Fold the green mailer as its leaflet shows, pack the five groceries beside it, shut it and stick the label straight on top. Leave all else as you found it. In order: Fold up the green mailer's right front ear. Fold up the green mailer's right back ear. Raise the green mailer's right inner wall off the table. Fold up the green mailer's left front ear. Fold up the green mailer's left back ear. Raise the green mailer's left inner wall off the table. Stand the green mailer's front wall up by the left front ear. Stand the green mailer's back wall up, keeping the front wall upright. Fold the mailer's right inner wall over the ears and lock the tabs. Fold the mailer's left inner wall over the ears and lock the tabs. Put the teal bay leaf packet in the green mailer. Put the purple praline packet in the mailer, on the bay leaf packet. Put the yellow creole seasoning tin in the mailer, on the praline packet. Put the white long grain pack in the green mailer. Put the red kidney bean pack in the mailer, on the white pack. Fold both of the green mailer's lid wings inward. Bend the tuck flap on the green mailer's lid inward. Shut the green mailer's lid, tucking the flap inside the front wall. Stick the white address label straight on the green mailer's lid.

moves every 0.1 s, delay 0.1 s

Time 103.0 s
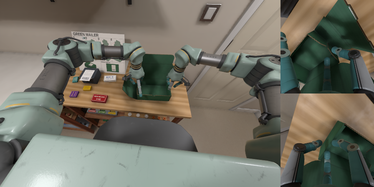C557 R553630351499600501400499505031t500476646i520512646m480512646e606557306 L494627354500600500405500530086t500522646i593445632m480488646e428556333 E506556

Rm495505503
hold
Ri502508503
Rm494505503
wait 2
Ri502509503 Lt500504500i493505506m497498500
Li485510512
Lt500503500
Li484510510
Li483510509
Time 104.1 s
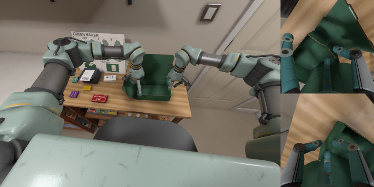C557 R553630351500600501400499505032t500476646i520512646m480512647e606557306 L494627354500600500405500530082t500527647i581453641m477487646e428556333 E506556

Ri503509503m493504503 Li483510508
Li482510506
Li482510505
Li482510503
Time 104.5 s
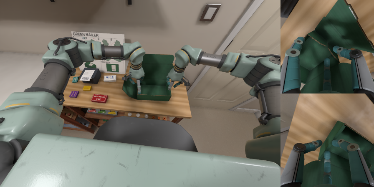C557 R553630351500600501400499505032t500476646i520512646m480512646e606557306 L494627354500600500405500530067t500527647i562464651m477486646e428556333 E506556

Li483510502
Li487508500
Rm492504503 Li490506499
Li492504498
